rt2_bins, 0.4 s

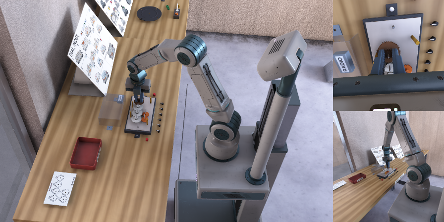R 443 -234 67, -1 0 -100, -100 8 1, 14. Base. Camera 309 1080 1489, 0 -66 -75, -100 -2 2

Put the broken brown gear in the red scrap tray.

0 133 134 162 128 128 128 255 128 128 128
